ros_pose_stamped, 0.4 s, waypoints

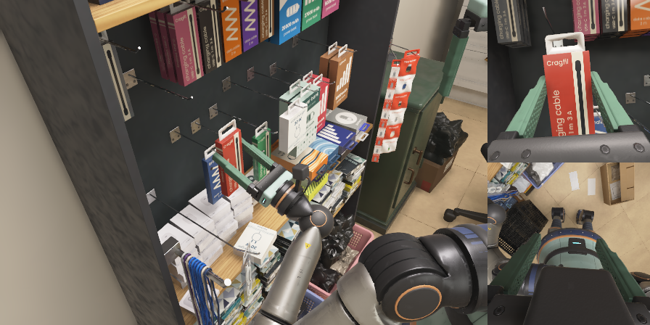R 280 48 604, 0 0 -100, 0 -100 0, 80. L 397 447 433, 67 66 35, 70 -71 0, 59. Camera -234 461 930, 76 -5 -65, -11 -99 -5
right_pose: {position: {x: 0.2804, y: 0.0476, z: 0.6043}, orientation: {x: -1.000, y: 0.000, z: 0.000, w: 0.001}}
right_gripper: {position: 0.0800}
left_pose: {position: {x: 0.3965, y: 0.4473, z: 0.4326}, orientation: {x: -0.529, y: -0.218, z: -0.759, w: 0.312}}
left_gripper: {position: 0.0589}

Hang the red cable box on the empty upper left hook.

right_pose: {position: {x: 0.2806, y: 0.0475, z: 0.6043}, orientation: {x: -1.000, y: 0.000, z: 0.000, w: 0.001}}
left_pose: {position: {x: 0.3893, y: 0.4905, z: 0.4773}, orientation: {x: -0.527, y: -0.220, z: -0.758, w: 0.314}}
left_gripper: {position: 0.0563}
